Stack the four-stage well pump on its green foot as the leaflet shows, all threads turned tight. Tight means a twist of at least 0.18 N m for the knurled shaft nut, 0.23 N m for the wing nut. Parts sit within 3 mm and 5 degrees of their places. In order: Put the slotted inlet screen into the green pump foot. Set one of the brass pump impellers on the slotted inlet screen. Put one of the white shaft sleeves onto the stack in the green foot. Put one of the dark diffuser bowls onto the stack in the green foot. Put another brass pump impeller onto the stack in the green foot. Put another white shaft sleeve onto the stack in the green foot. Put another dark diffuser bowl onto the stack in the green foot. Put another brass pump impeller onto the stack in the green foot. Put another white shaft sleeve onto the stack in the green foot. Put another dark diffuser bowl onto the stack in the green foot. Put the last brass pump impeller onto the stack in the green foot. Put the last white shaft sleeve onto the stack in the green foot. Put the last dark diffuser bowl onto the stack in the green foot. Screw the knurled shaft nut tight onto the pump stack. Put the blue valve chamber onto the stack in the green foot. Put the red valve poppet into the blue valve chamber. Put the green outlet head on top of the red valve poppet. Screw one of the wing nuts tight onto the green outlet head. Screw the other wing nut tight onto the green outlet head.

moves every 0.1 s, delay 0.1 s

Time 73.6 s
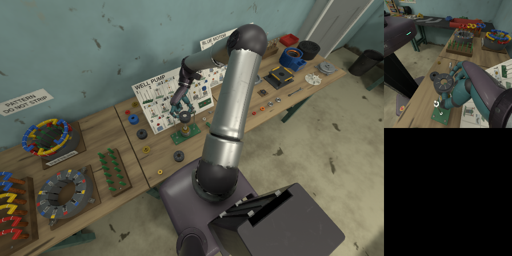C560 R491662359529583452414500448031t515516612i516578611m506545563r490542556l478542550e537564347 E469560

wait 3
R498510500501499500500
R497522502
R497535501
R499542500500500501500
R501546498
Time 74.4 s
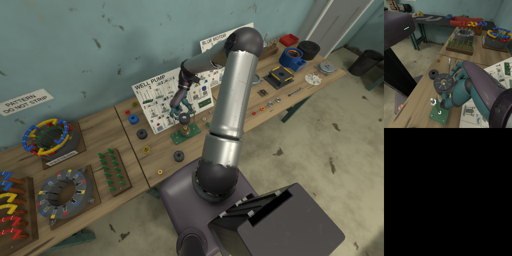C560 R490669360529583453415500448031t515516612i516578611m506545563r490542556l478542550e536568350 E469560

R501546498
R501542498
R501536498
R501527498
R500518499
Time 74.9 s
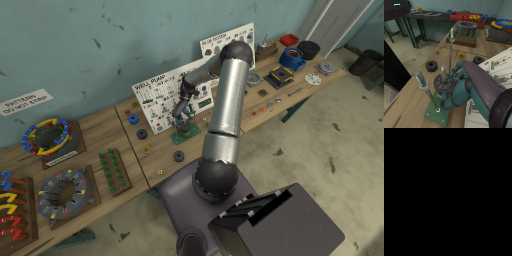C560 R490688359529583452415500448031t515516612i516578611m506545563r490542556l478542550e535582357 E469560

R500510499
hold
hold
hold
hold
